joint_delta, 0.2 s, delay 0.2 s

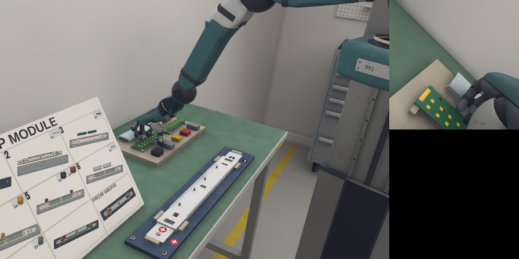R joints 77 90 65 -12 -1, 213 -618 21, -1 0 -100, 23 -97 0, 25, tips 16 19 106, 16 75 107, 6 44 74. Torso joints 936. Base. Camera 962 181 606, -70 -57 -43, -66 75 9

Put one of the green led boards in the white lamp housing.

R500500500500500494t501504500i501494500m500500500 B500500500
